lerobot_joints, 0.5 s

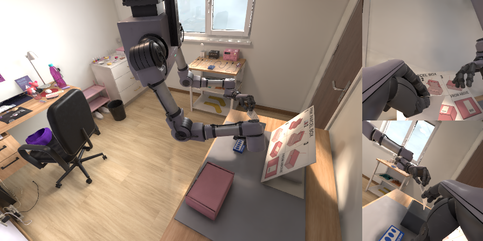R joints 14 4 87 67 -87 -66, 480 -98 179, -3 46 -88, 27 86 44, 96, tips 15 -12 123, 26 105 124, 5 106 125, -16 107 122, -40 102 103. L joints 5 10 83 106 -53 -69, 515 102 199, 30 -82 -50, -63 22 -74, 0, tips 15 -38 123, 21 -49 125, 5 -52 124, -12 -42 56, -28 -40 51. Torso joints 711. Base. Camera 287 -827 865, -18 75 -63, 98 16 -8
{"right_j1.pos": 14.1, "right_j2.pos": 4.4, "right_j3.pos": 87.1, "right_j4.pos": 66.9, "right_j5.pos": -87.3, "right_j6.pos": -66.5, "right_grip.pos": 100, "right_thumb_x.pos": 14.9, "right_thumb_y.pos": -12.2, "right_thumb_z.pos": 123.0, "right_index_x.pos": 25.9, "right_index_y.pos": 105.2, "right_index_z.pos": 124.4, "right_middle_x.pos": 5.0, "right_middle_y.pos": 106.2, "right_middle_z.pos": 125.4, "right_ring_x.pos": -16.2, "right_ring_y.pos": 106.8, "right_ring_z.pos": 122.1, "right_little_x.pos": -39.8, "right_little_y.pos": 102.2, "right_little_z.pos": 103.1, "left_j1.pos": 4.6, "left_j2.pos": 10.4, "left_j3.pos": 82.6, "left_j4.pos": 106.0, "left_j5.pos": -53.4, "left_j6.pos": -68.6, "left_grip.pos": 0, "left_thumb_x.pos": 15.0, "left_thumb_y.pos": -38.4, "left_thumb_z.pos": 123.2, "left_index_x.pos": 20.6, "left_index_y.pos": -49.2, "left_index_z.pos": 124.8, "left_middle_x.pos": 5.0, "left_middle_y.pos": -51.7, "left_middle_z.pos": 124.4, "left_ring_x.pos": -11.7, "left_ring_y.pos": -42.5, "left_ring_z.pos": 55.8, "left_little_x.pos": -27.7, "left_little_y.pos": -39.9, "left_little_z.pos": 51.5, "t1.pos": 710.6, "forward.pos": 0.0, "left.pos": 0.0, "turn_left.pos": 0.0}

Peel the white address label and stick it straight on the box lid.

{"right_j1.pos": 15.6, "right_j2.pos": 2.0, "right_j3.pos": 87.5, "right_j4.pos": 64.9, "right_j5.pos": -98.6, "right_j6.pos": -75.8, "right_grip.pos": 100, "right_thumb_x.pos": 14.8, "right_thumb_y.pos": -11.7, "right_thumb_z.pos": 122.9, "right_index_x.pos": 26.2, "right_index_y.pos": 104.5, "right_index_z.pos": 124.5, "right_middle_x.pos": 5.0, "right_middle_y.pos": 106.4, "right_middle_z.pos": 125.4, "right_ring_x.pos": -15.7, "right_ring_y.pos": 106.8, "right_ring_z.pos": 122.1, "right_little_x.pos": -39.5, "right_little_y.pos": 102.4, "right_little_z.pos": 103.1, "left_j1.pos": 4.6, "left_j2.pos": 10.5, "left_j3.pos": 82.5, "left_j4.pos": 106.1, "left_j5.pos": -53.4, "left_j6.pos": -68.7, "left_grip.pos": 0, "left_thumb_x.pos": 15.1, "left_thumb_y.pos": -44.7, "left_thumb_z.pos": 121.1, "left_index_x.pos": 20.6, "left_index_y.pos": -43.6, "left_index_z.pos": 122.6, "left_middle_x.pos": 5.0, "left_middle_y.pos": -50.6, "left_middle_z.pos": 123.9, "left_ring_x.pos": -11.6, "left_ring_y.pos": -42.6, "left_ring_z.pos": 55.7, "left_little_x.pos": -27.2, "left_little_y.pos": -39.1, "left_little_z.pos": 52.1, "t1.pos": 710.6, "forward.pos": -0.1, "left.pos": -0.1, "turn_left.pos": 0.0}
